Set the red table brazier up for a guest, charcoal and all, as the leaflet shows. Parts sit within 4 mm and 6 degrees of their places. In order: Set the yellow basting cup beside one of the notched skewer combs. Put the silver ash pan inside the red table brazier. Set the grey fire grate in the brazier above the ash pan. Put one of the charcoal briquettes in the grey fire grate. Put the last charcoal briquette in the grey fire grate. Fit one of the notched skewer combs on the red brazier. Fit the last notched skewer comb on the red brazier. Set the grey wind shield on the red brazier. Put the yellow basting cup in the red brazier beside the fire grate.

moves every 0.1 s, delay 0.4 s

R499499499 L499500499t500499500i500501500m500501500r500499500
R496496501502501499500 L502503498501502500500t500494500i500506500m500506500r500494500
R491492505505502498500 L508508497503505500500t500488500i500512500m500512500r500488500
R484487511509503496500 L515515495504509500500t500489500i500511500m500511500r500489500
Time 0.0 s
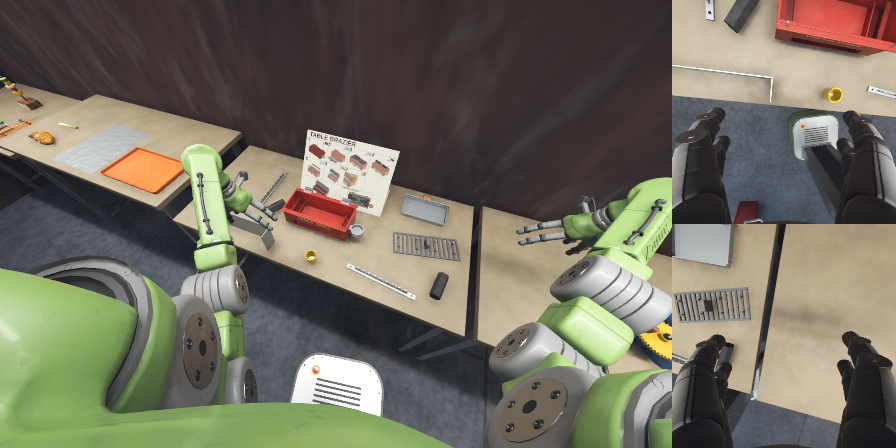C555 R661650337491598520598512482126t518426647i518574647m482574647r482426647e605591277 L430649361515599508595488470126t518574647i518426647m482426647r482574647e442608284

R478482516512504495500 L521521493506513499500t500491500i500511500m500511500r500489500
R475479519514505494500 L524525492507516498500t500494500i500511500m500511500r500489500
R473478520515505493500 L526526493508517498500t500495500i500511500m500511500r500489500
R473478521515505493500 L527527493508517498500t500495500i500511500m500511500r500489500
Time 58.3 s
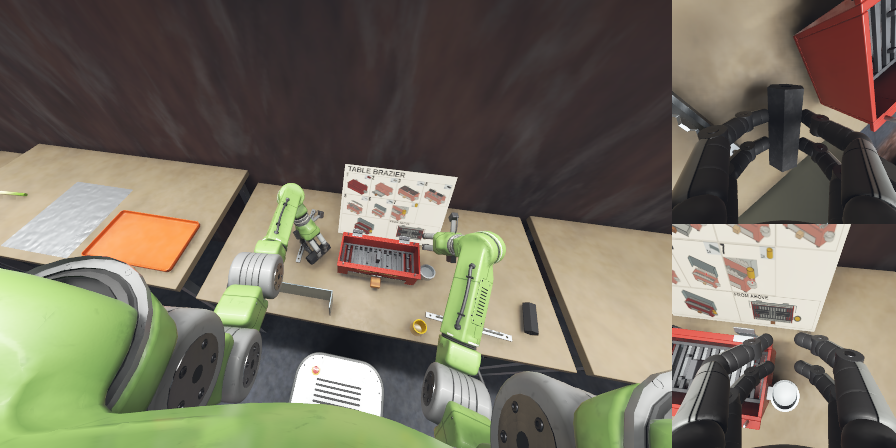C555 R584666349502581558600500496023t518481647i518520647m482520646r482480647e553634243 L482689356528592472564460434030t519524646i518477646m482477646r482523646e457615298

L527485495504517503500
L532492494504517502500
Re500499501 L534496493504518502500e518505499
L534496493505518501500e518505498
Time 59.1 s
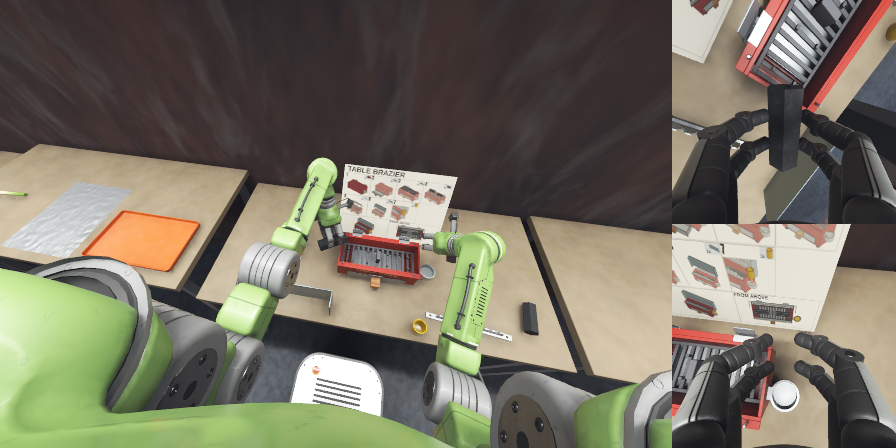C555 R583666349502581558600500496023t518481647i518520647m482520646r482480647e553634243 L500669353508597475530474408030t519524646i518477646m482477646r482523646e469608296

L525508495506517499500
L519514496505516499500
L511517496504513499500
L506514498503509499500
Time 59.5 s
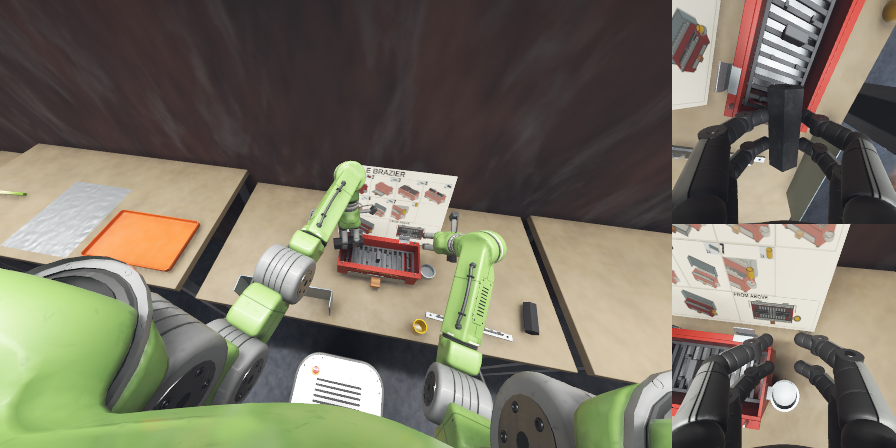C555 R583665349502581558600500496023t518481647i518520647m482520646r482480647e553633243 L511668351501598481509481402030t519524646i518477646m482477646r482523646e474608295

L502508498502505500500
L500502499
hold
hold
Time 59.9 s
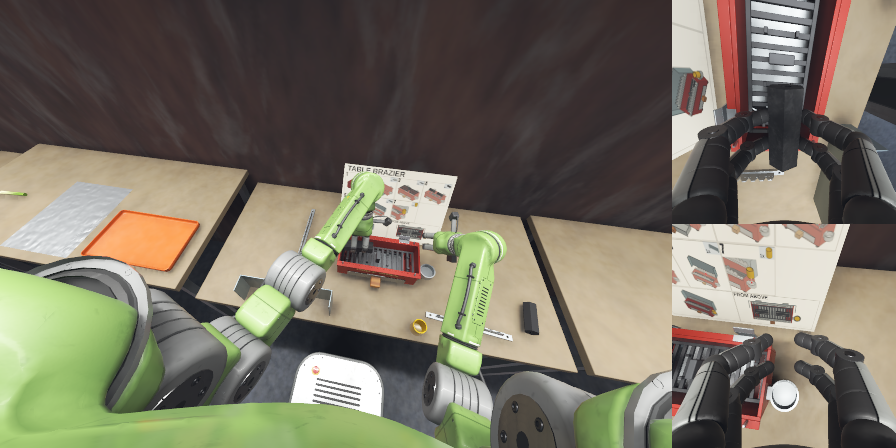C555 R583665349502581558600500496023t518481647i518520647m482520646r482480647e553633243 L520674350498599489484489402030t519524646i518477646m482477646r482523646e478614292

L498502499
L498505499
L498510499
L499513500
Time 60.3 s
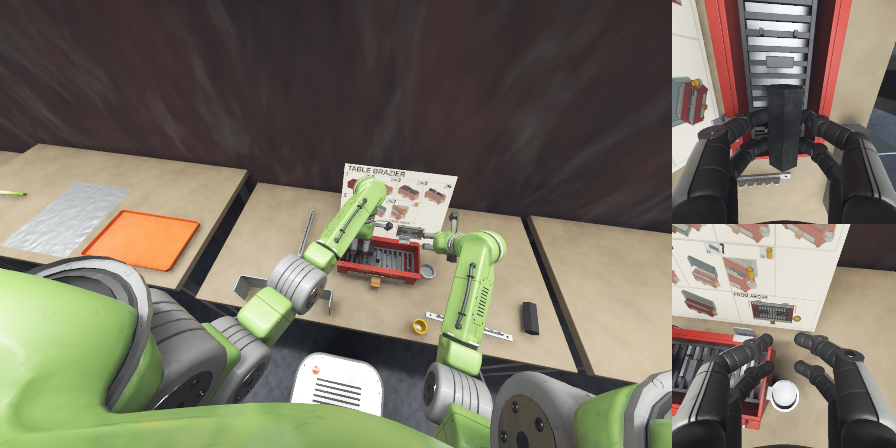C555 R583665349502581558600500496023t518481647i518520647m482520646r482480647e553633243 L521676350498599490481490402030t519524646i518477646m482477646r482523646e479614292

L499515499
L499515499
L499514499
L500512499
